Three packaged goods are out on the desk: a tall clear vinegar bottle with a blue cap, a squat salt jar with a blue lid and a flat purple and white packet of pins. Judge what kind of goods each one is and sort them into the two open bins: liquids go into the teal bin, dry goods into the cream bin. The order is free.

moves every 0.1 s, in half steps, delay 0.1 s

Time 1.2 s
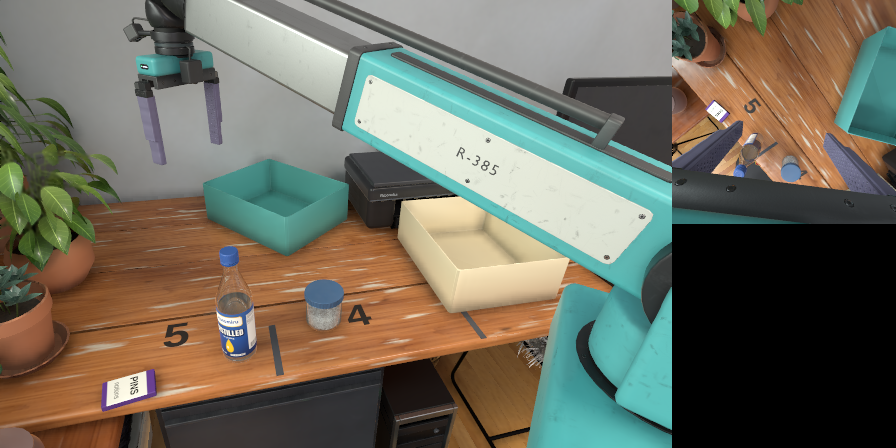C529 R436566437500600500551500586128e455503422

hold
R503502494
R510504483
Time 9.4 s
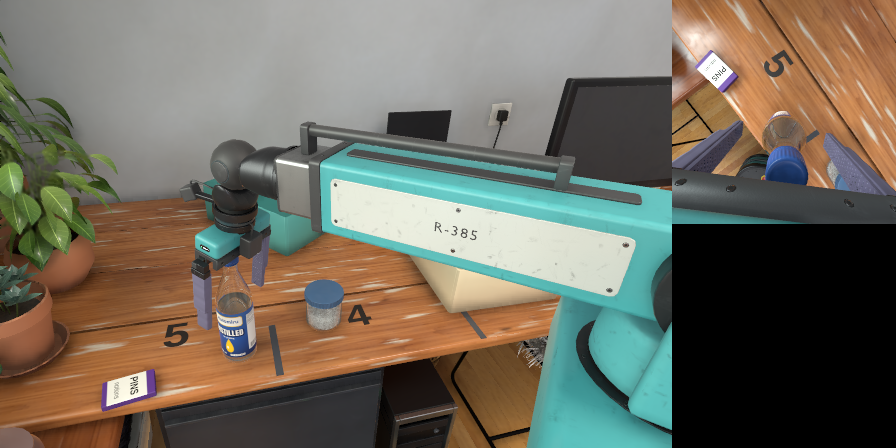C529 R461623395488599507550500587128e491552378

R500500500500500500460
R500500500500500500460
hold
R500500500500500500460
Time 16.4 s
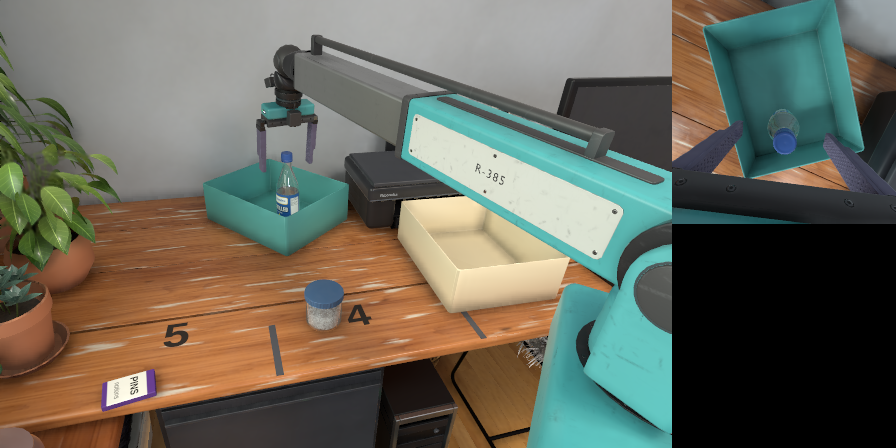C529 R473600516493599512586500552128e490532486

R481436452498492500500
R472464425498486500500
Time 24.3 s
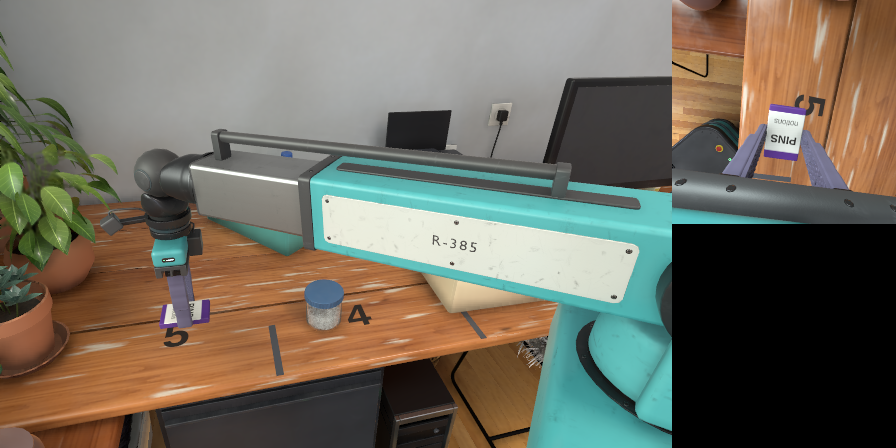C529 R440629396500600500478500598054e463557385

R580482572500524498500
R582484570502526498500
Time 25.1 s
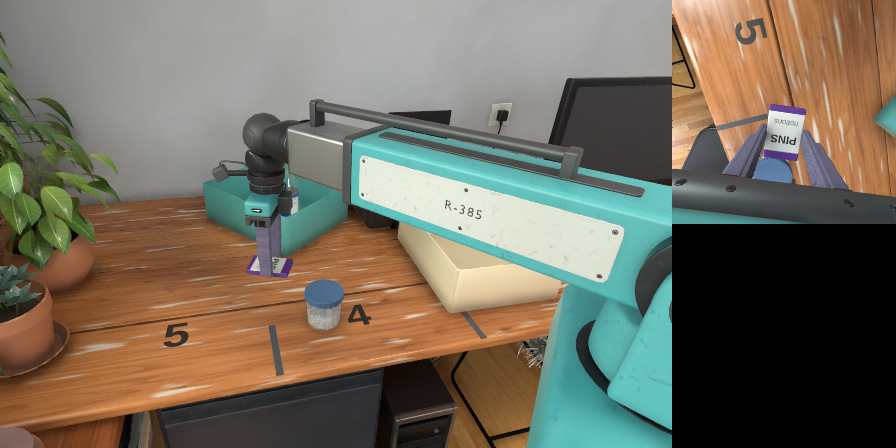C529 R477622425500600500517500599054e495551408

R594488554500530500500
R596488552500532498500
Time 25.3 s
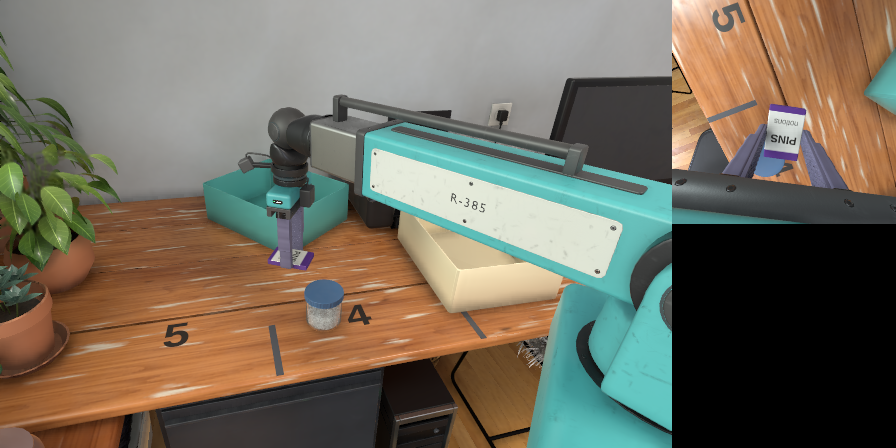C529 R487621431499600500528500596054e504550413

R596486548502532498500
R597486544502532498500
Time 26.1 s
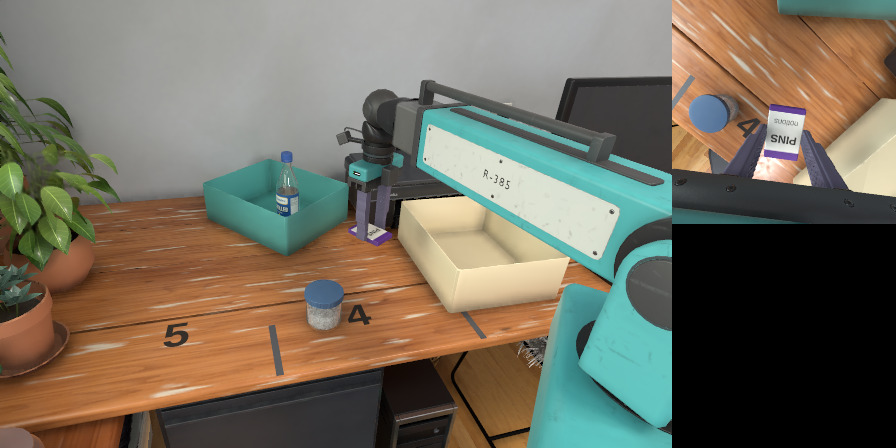C529 R530615449499600500569501572054e541545427

R605488525500530498500
R605490523500530498500
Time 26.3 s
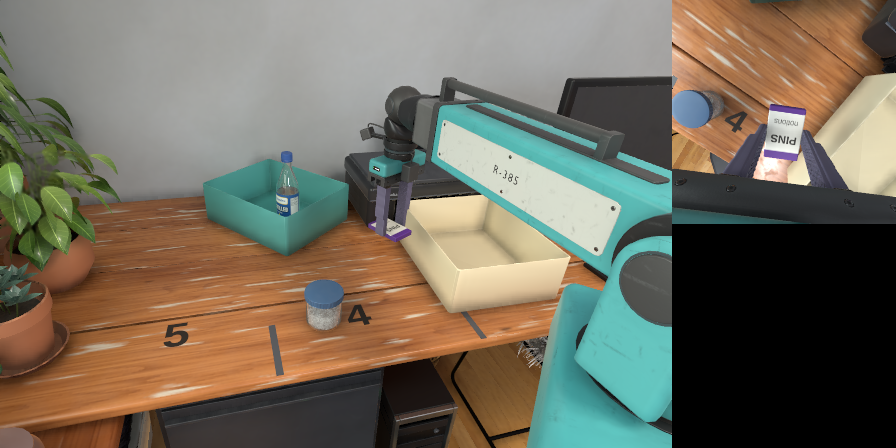C529 R541614452499600500577501564054e550544429

R607494519500528498500
R608500514500528498500
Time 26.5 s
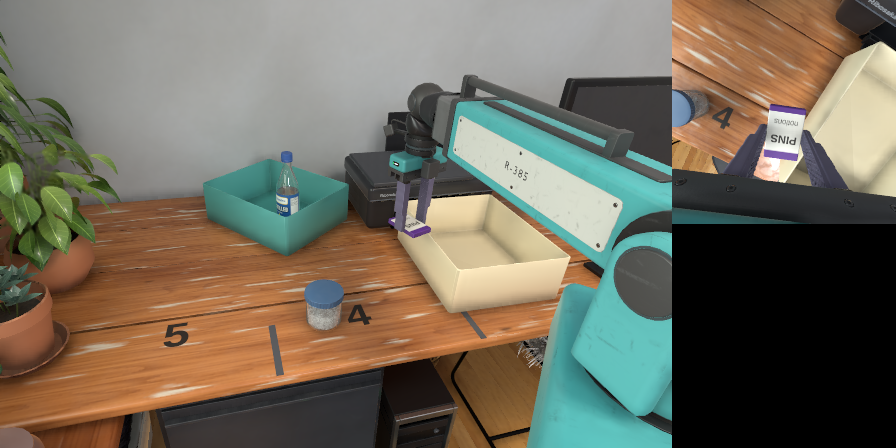C529 R553613455500600500584501555054e560543431

R608506512502526498500
R608512508502524498500
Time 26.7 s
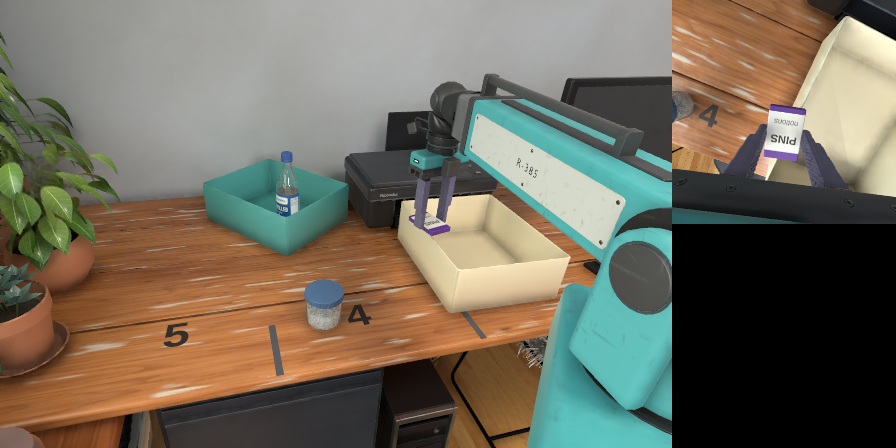C529 R564613456500600500589501546054e569543432

R605524505500522500500
R601536503500522500500
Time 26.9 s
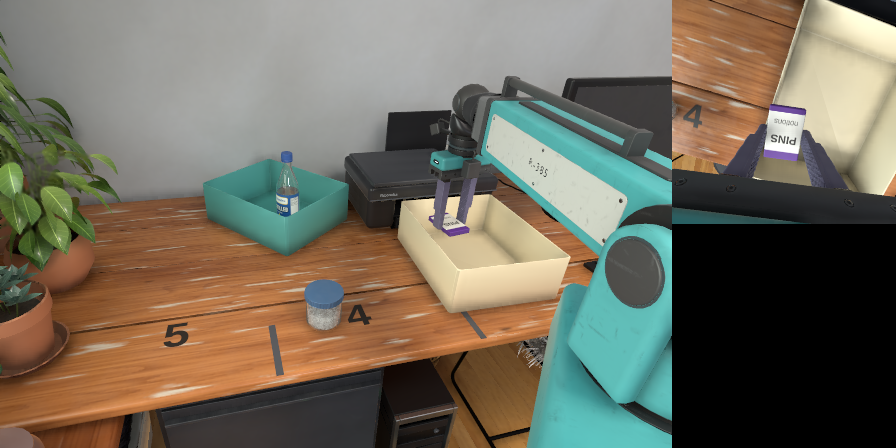C529 R576614457500600500593500537054e579544433

R591552502500518498500
R576568498500514498500
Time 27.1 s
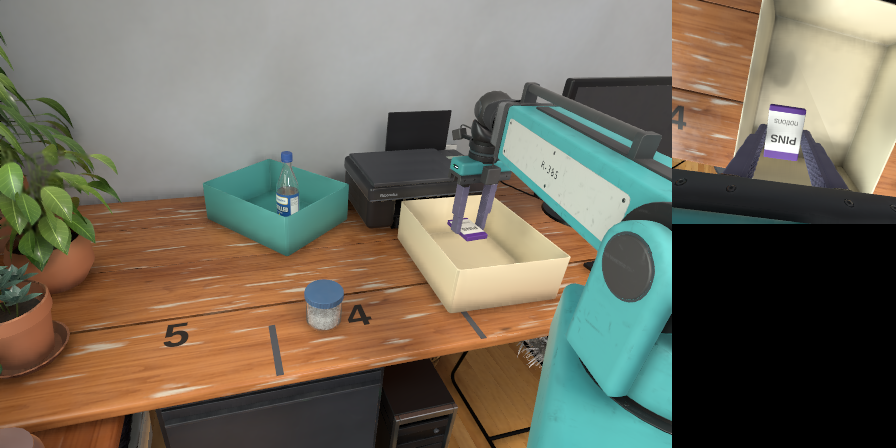C529 R584616458499600500595501531054e588547433

R556582498500508498500
R536590498500504498500
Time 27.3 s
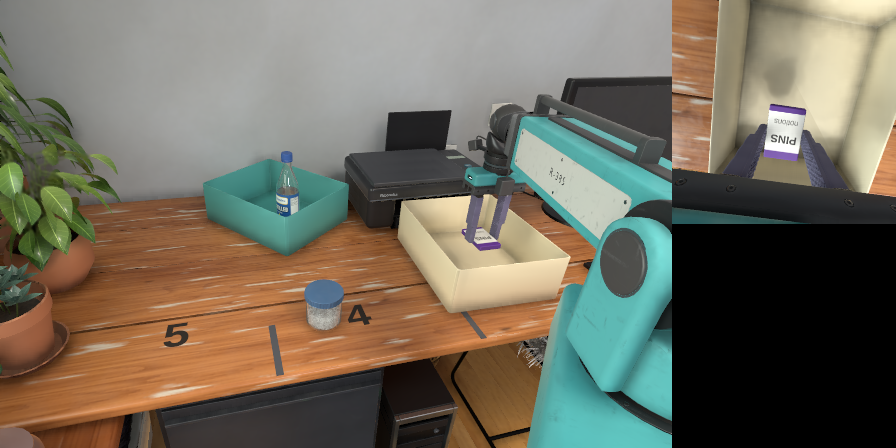C529 R596625458499600500597501524054e595553433

R518584500
R506574499502502498500
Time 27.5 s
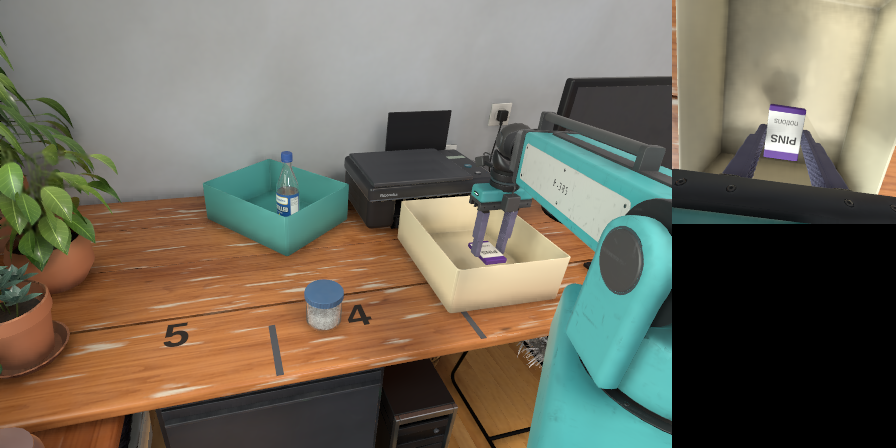C529 R600635457499600499597501522054e598562433

R502558500
R500544500500500500500
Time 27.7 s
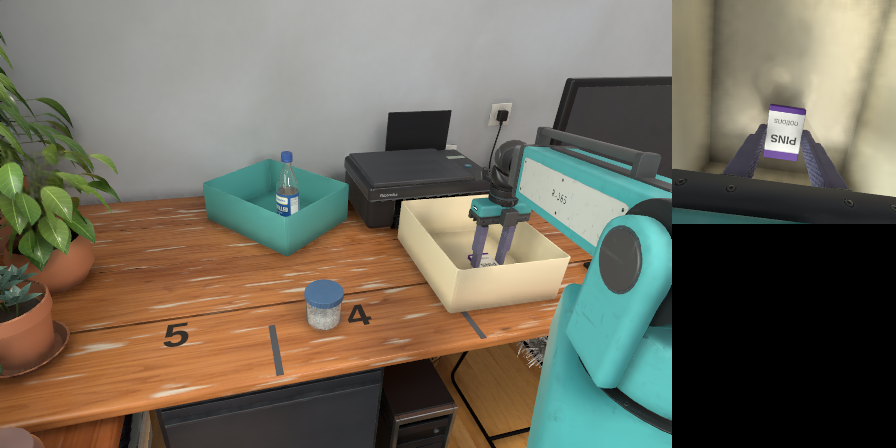C529 R601643457500600500598500522054e599568433

R500530500
R500520500500500500528
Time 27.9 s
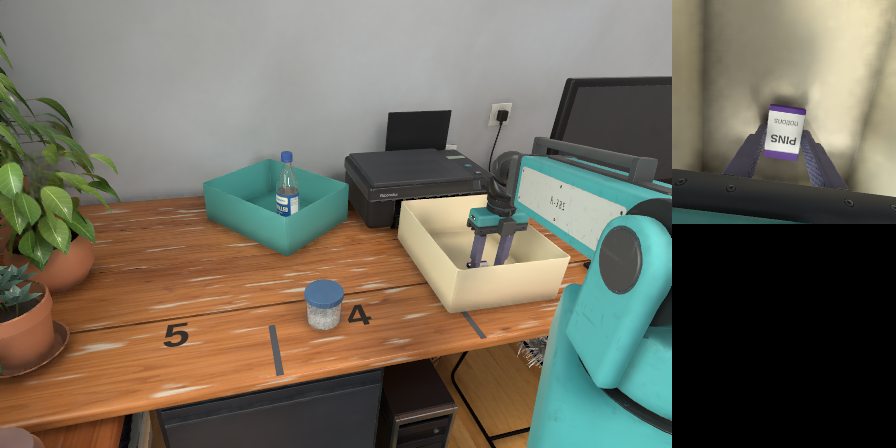C529 R601648457500600500598500522054e599573433

hold
hold
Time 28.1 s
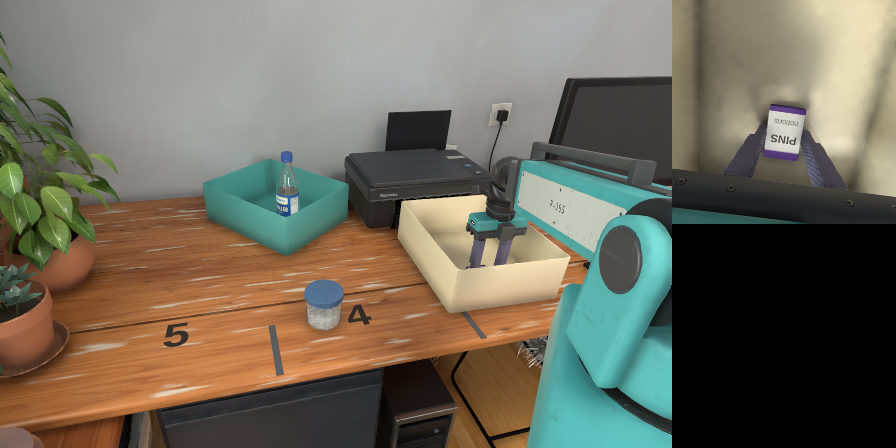C529 R601651457500600500598500522054e599575433

hold
hold
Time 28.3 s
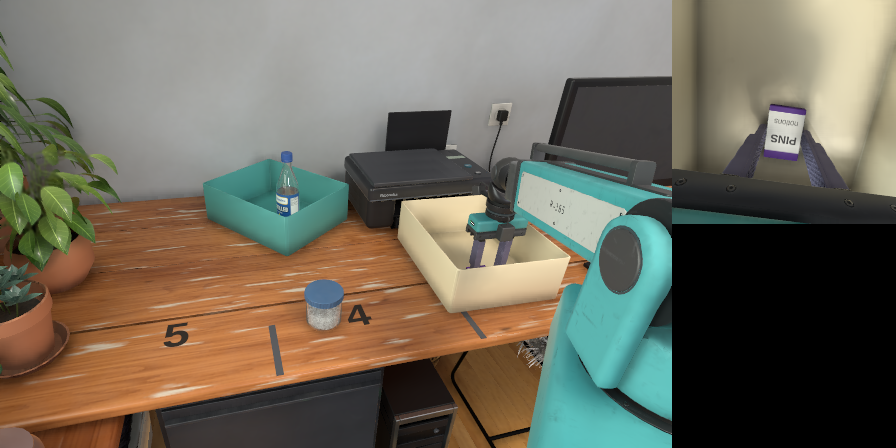C529 R601651457500600500598500522054e599575433

hold
hold
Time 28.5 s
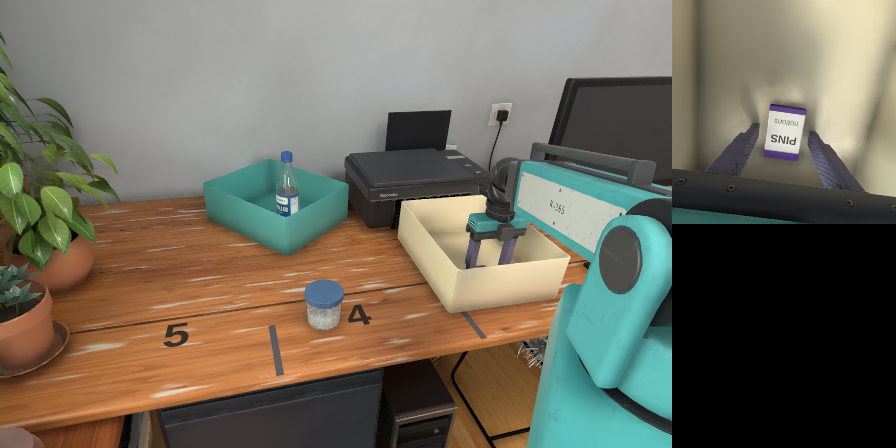C529 R601651457500600500598500522082e599575433

hold
R498486500
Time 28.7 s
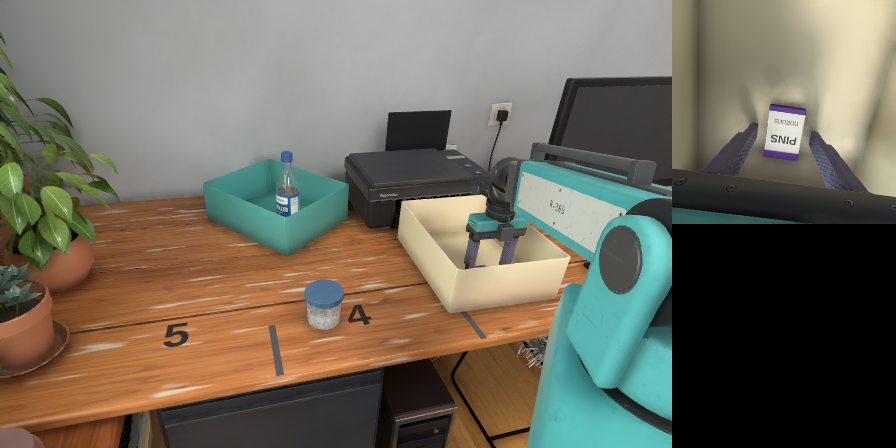C529 R601651457500600500598500522082e599575433

R498468500
R498442500
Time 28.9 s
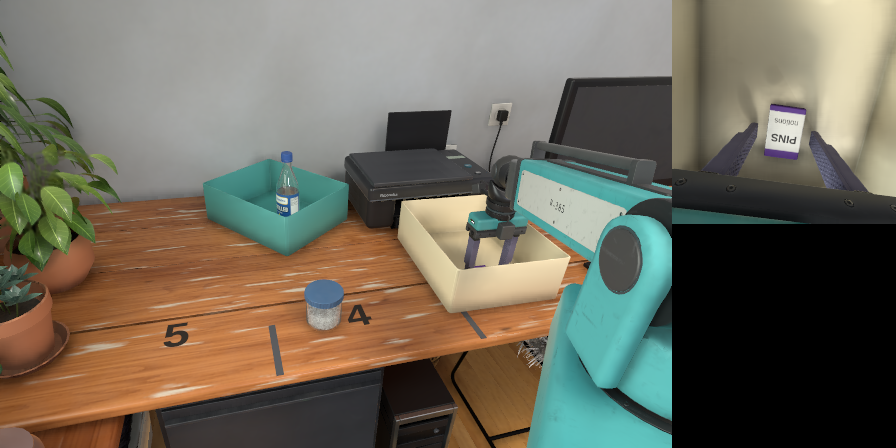C529 R601649457500600500598500522082e599574433

R496418498
R486402498
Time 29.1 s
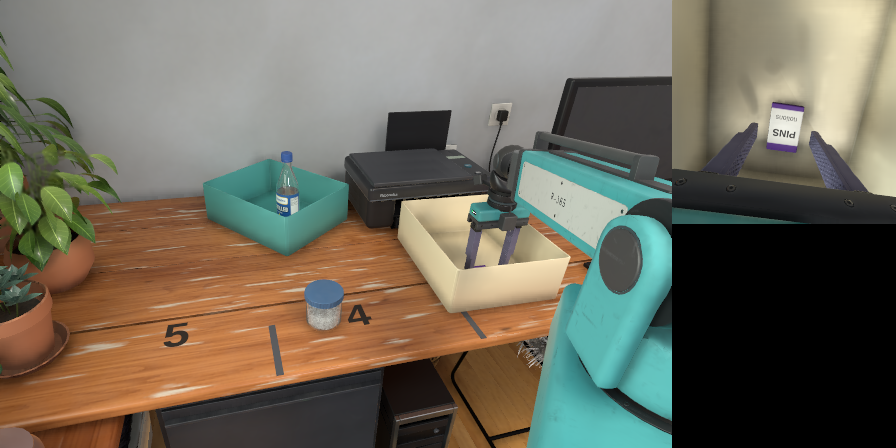C529 R601641457500600500598500522082e599569433

R474396497500498500540
R457400495498496500540
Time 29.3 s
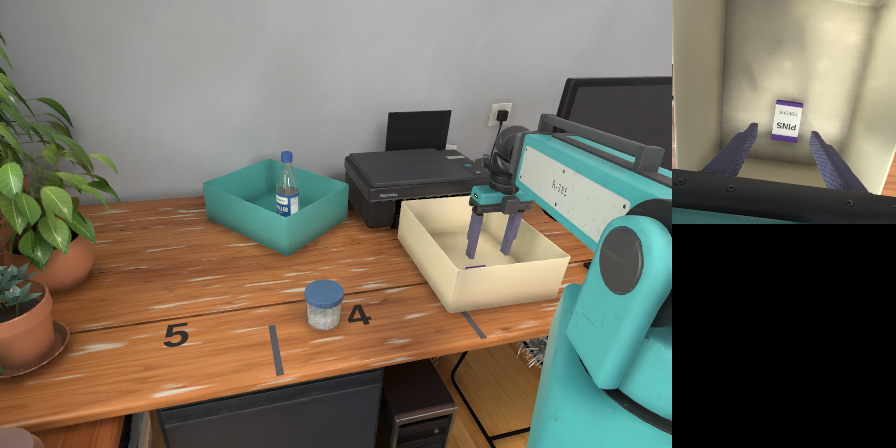C529 R599630457500600500598500522082e598560432

R441408492498494500540
R422426488498492500540
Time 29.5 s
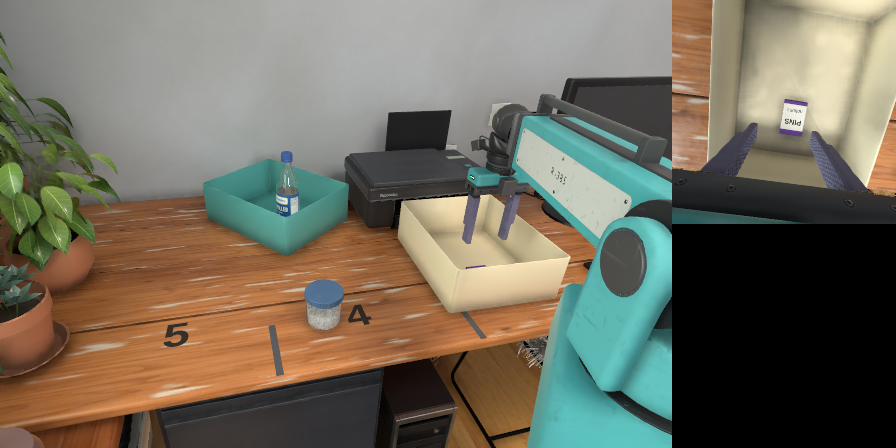C529 R594620456500600500597500523094e594551432

R408446484498488500523
R397468479496486500500
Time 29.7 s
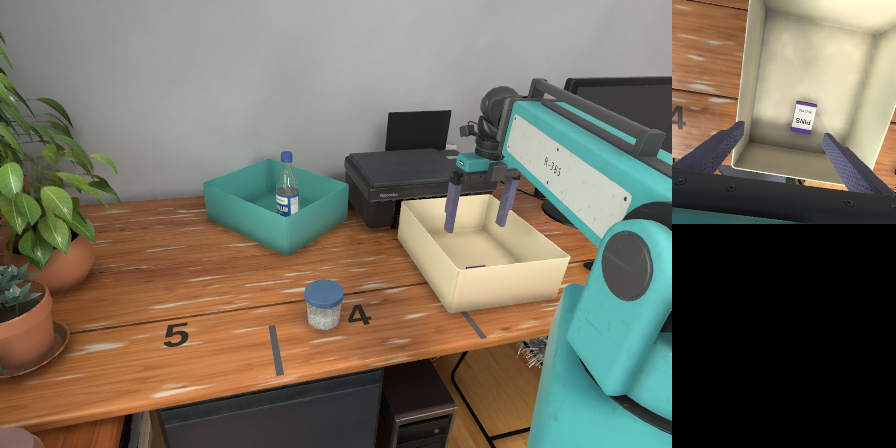C529 R587614456500600500597500526124e588544431

R393484475496484498500
R390496472496482498500
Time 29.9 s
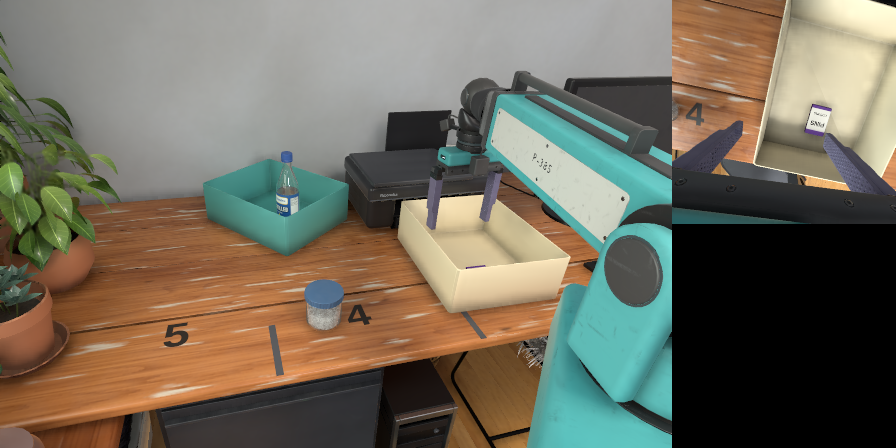C529 R574610453501600498595500532128e579541430

R392502467496482500500
R393506463496482500500
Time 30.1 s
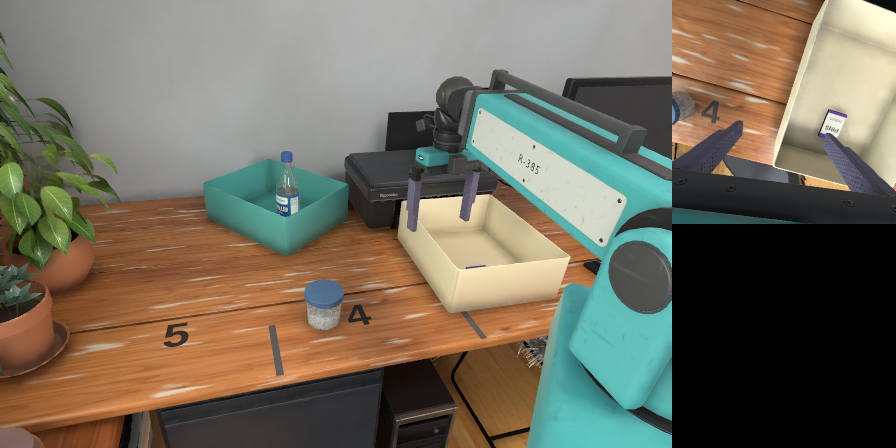C529 R562609449502600497592499539128e568541428

R395506461496482500500
R397504459496482500500
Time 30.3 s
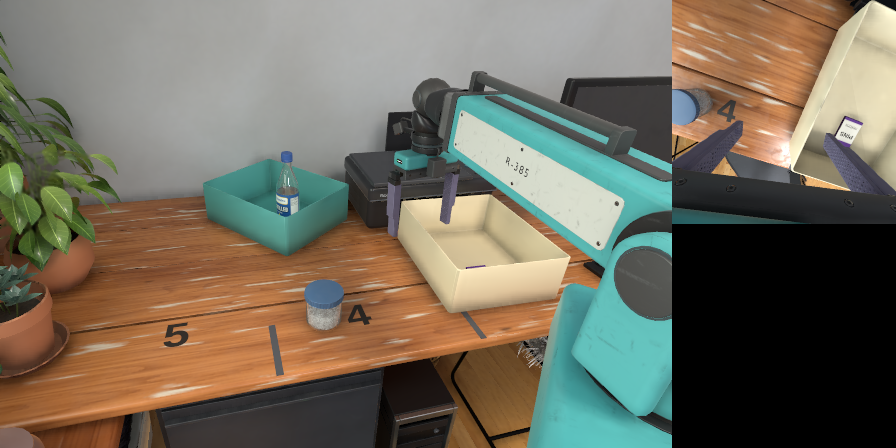C529 R551610445503600496589499545128e558541425

R399504455496482500500
R400506450496482500500
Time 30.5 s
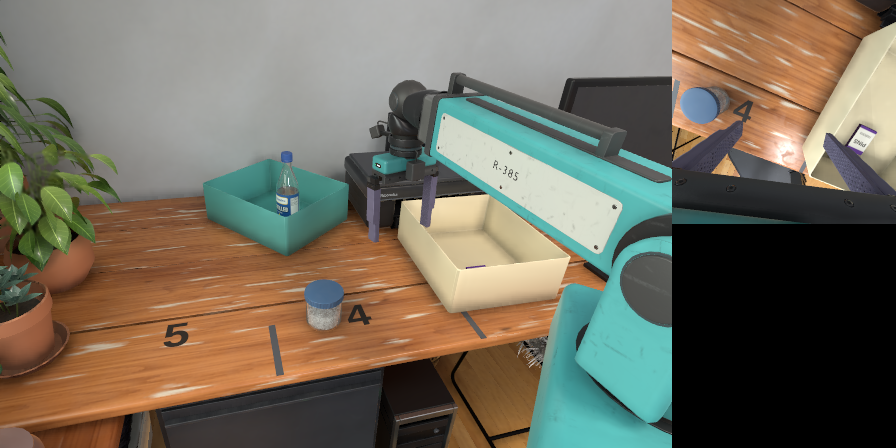C529 R539610441504600495586499551128e549542422

R402506448496482500500
R404510446496484498500
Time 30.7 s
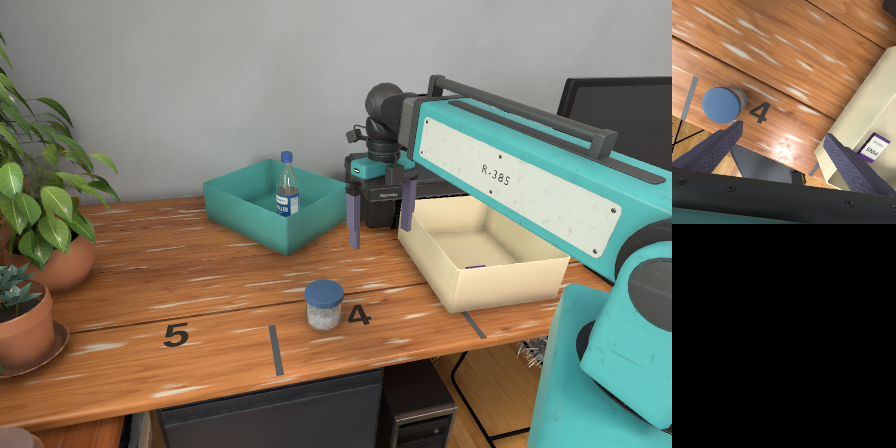C529 R529611435505600494583499556128e539542419

R407518444498486498500
R413530443498488500500
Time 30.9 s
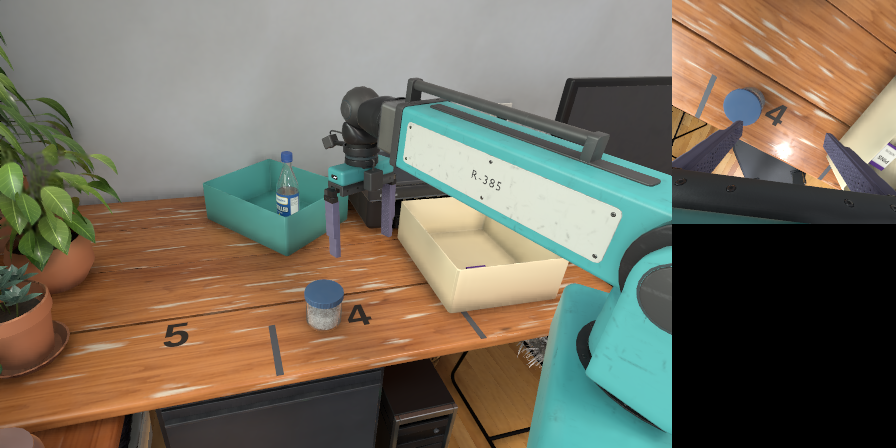C529 R521612431506600493580499560128e530543415

R422540446498490502500
R441548460498492502500
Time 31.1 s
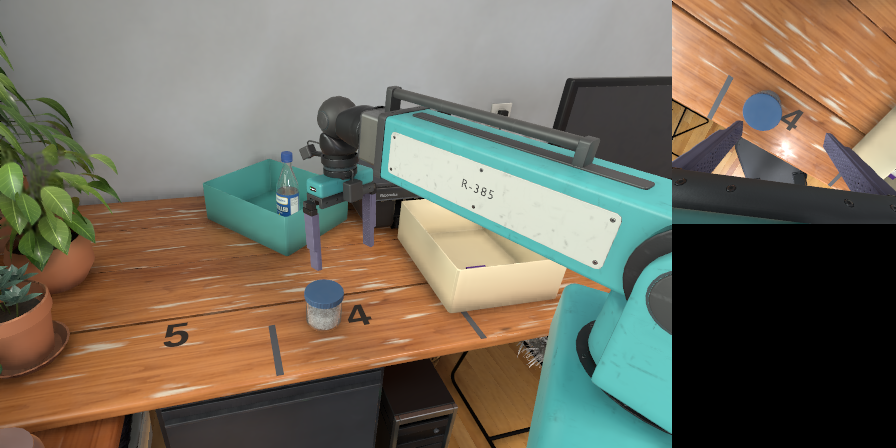C529 R509616423507599493576499565128e522546410

R463552474
R482542486498498500500
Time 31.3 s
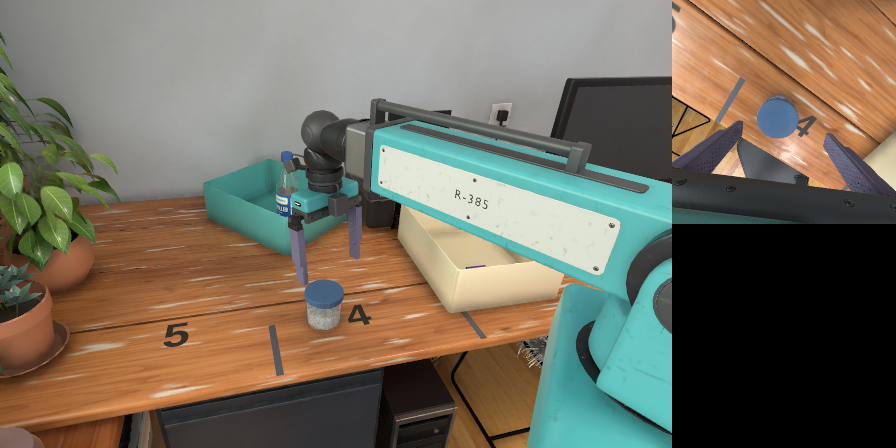C529 R504622419507599493575499567128e516550406

R493528495
R500514500
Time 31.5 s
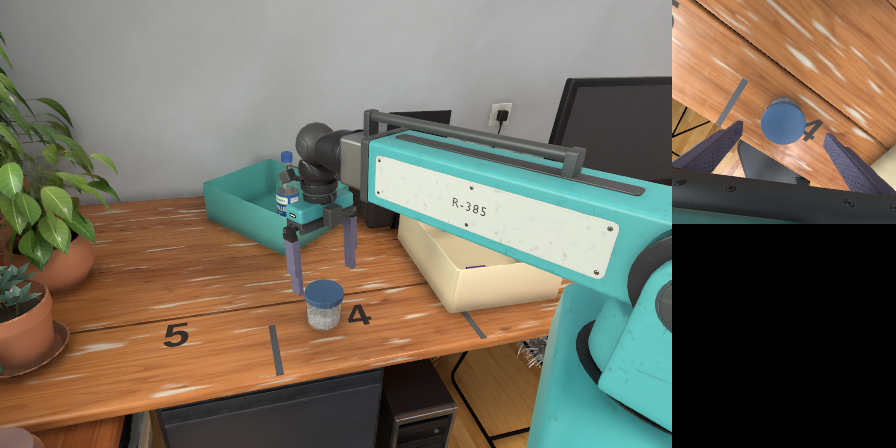C529 R502626418508599492574499567128e514554405

hold
hold
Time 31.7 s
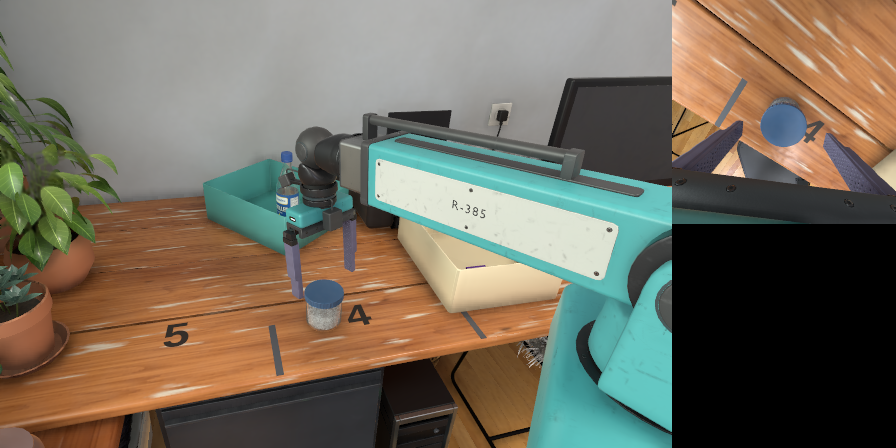C529 R502627418508599492574500567128e514555405

hold
R498508500
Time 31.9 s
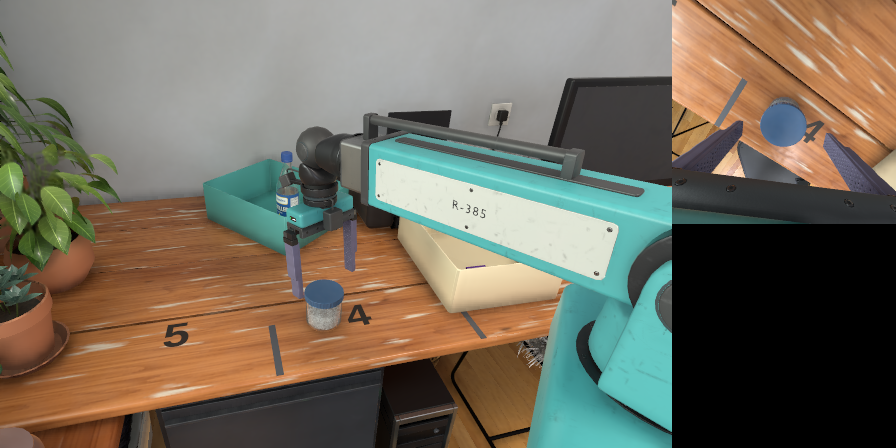C529 R502627418507599492574500567128e514555405

R498520500
R498534498
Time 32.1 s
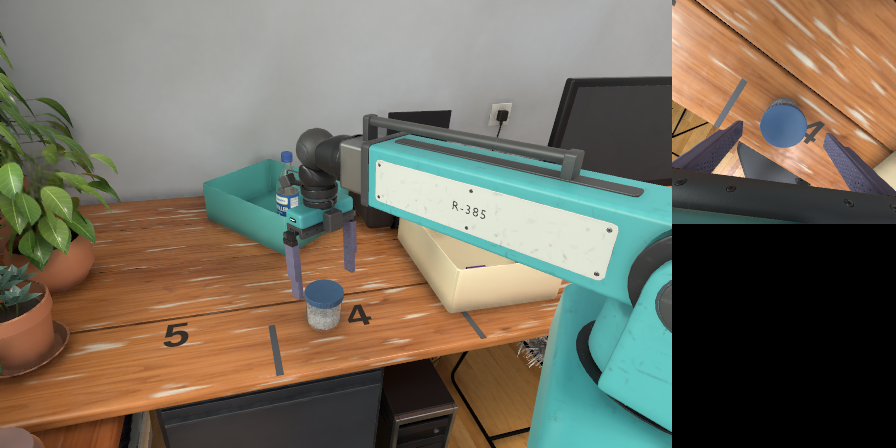C529 R502628418507599492574500567128e514556405

R498544498
R498542500
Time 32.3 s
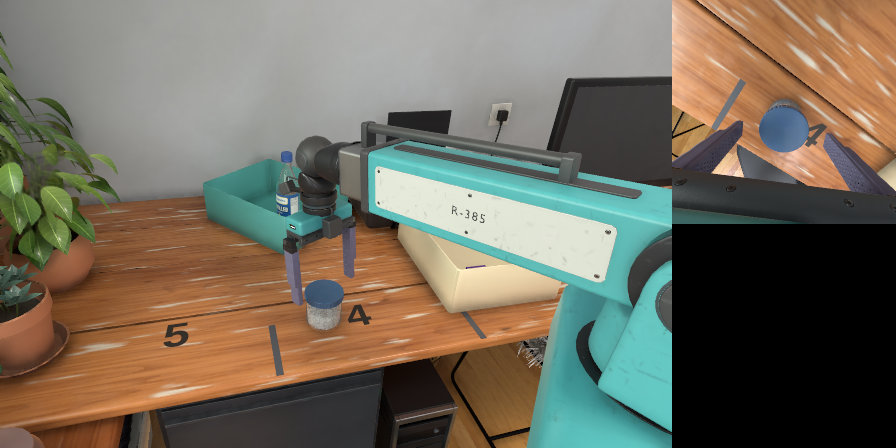C529 R502632418507599492574500567128e514559405

R500534500
R500524500
